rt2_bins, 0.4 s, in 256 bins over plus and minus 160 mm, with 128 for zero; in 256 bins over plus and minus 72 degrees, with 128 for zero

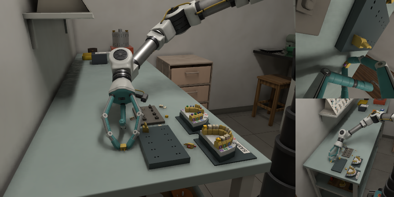R 597 48 5, 5 81 -59, 4 59 81, 42, tips 0 53 154, 13 7 201, -12 7 200. Base. Camera 606 518 311, -15 -92 -36, -99 16 -1

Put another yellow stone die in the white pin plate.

0 128 128 137 128 128 128 217 128 128 128 128 128 128 126 127 128 128 128 128
